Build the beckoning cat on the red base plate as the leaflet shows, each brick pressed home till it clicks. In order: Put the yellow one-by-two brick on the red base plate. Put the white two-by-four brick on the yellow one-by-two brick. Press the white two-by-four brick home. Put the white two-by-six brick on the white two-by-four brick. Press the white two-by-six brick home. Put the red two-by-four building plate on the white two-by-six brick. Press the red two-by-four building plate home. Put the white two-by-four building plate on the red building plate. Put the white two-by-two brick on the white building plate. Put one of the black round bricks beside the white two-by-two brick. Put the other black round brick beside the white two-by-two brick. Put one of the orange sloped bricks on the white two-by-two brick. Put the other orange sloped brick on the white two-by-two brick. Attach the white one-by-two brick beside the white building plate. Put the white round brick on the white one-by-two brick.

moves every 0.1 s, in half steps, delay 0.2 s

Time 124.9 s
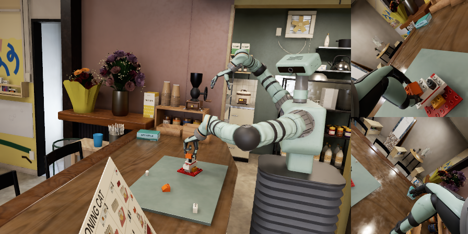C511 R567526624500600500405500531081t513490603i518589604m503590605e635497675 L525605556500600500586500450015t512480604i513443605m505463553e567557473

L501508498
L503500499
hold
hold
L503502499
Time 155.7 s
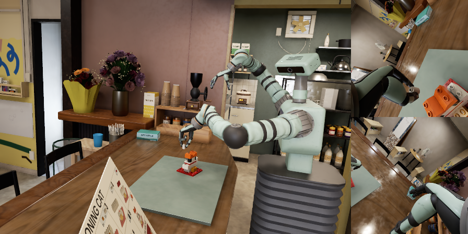C511 R567526624500600500405500531081t513490603i518589604m503590605e636497675 L520594563488598482585501448004t513473604i513449605m505463555e561560485

L550532517501506498500
L523548503
L507540495
L501526494
L501514498500502500500
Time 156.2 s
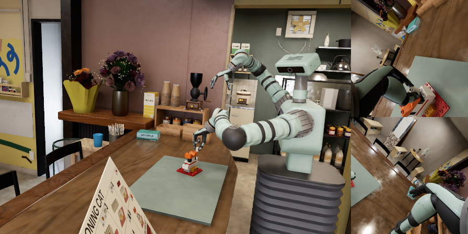C511 R567526625500600500405500531081t513490603i518589604m503590605e635497675 L535601568487598483582501443004t513473604i513449605m506463553e560562487

L503506499
L503502499
hold
L500498500
hold
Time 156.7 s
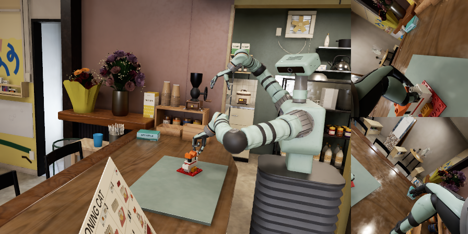C511 R567526625500600500405500531081t513490603i518589604m503590605e636497675 L535605567487598483581500442004t513473604i513449605m506463553e561565486

L503498499
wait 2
L500498500500502500500
L498500499500506500500
L497502496
L500502496
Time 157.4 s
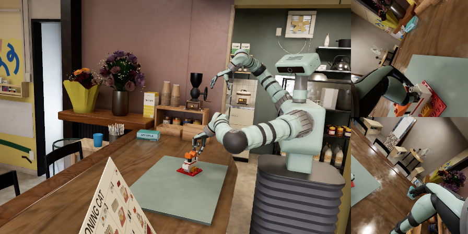C511 R567526625500600500405500531081t513490603i518589604m503590605e636497675 L534605567487598483581500441004t513473604i513449605m506463553e561565486

L502502496
L501502498
L501502498
hold
L503500499
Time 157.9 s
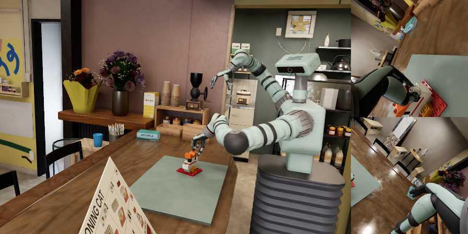C511 R567526624500600500405500531081t513490603i518589604m503590605e636497675 L534606567487598483580500440004t513473604i513449605m506463553e562566485

L504498500
L504498500
L503500499
hold
L500498500
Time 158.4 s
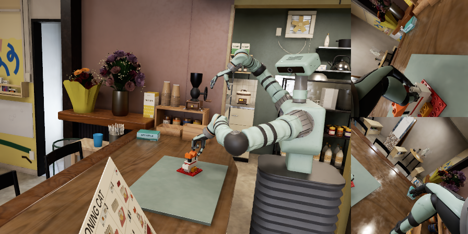C511 R567526625500600500405500531081t513490603i518589604m503590605e636497675 L534607566487598483580500440004t513473604i513449605m506463553e562566485

hold
hold
L503504499t502491498i501509497m500499500
L502510501t503488497i502512496
L502508501t502488496
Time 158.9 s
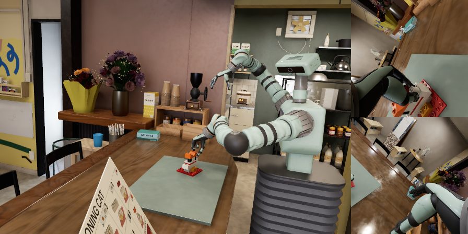C511 R567526625500600500405500531081t513490603i518589604m503590605e635497675 L534607566487598483580500440004t513473604i513449605m506463553e562566485

Lt502487496i502512496
hold
L502500501
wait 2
L503498499t502490497i502509497
Lt500497499i500503499
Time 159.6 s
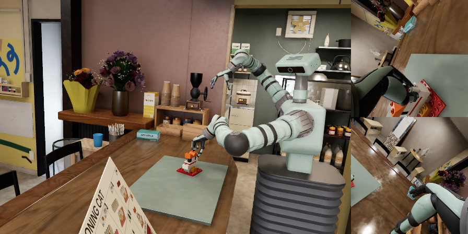C511 R567526624500600500405500531081t513490603i518589604m503590605e635497675 L534608566487598483580501440004t513473604i513450605m506462553e562567485

Lt500501500i500499500
L502496501t500501500
L504490502t500502500i500498500
L505480503t500502500i500498500
L508458506t500506500i500494500m500500501
L509436509501500498500t500507500i500492500m500500502
L509412509508500493500t500506500m500500505
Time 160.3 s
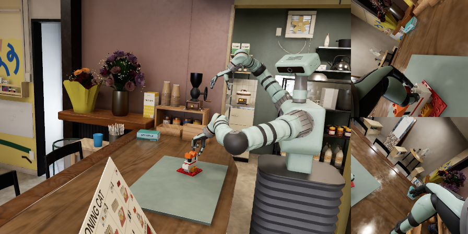C511 R567526624500600500405500531081t513490603i518589604m503590605e635497675 L534605567487598484580500440009t513476604i513447605m506462553e562566485

L508396506515500490500m500500505
L505400503515500488500m500500505
L503414499512500490500i500499500m500501504
L501440498507500495500m500501503
L501466498
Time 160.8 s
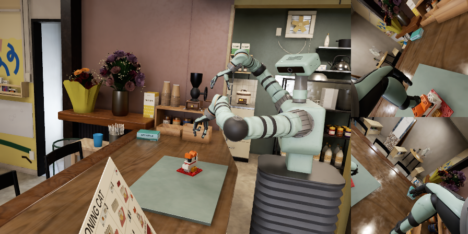C511 R567526625500600500405500531081t513490603i518589604m503590605e636497675 L536581569495600493580500440019t513482604i513439605m506462559e560553485

L501482498m500500501
hold
hold
hold
hold
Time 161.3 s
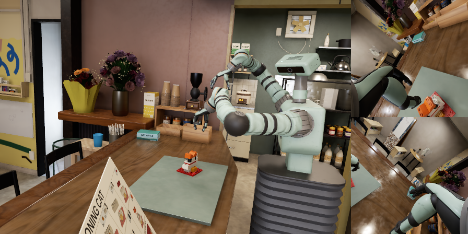C511 R567526625500600500405500531081t513490603i518589604m503590605e635497675 L536575569496600495580500440019t513483604i513438605m506463562e561548484

hold
hold
hold
hold
hold
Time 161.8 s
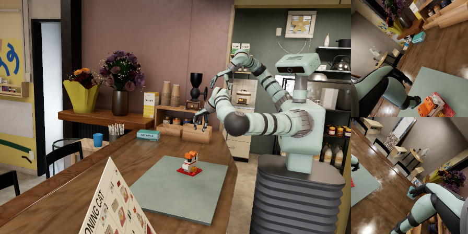C511 R567526624500600500405500531081t513490603i518589604m503590605e636497675 L536575569496600495580500440019t513483604i513438605m506463562e561548484

hold
hold
hold
hold
hold
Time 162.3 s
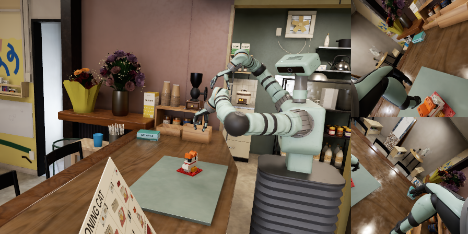C511 R567526625500600500405500531081t513490603i518589604m503590605e636497675 L536575569496600495580500440019t513483604i513438605m506463562e561548484

done
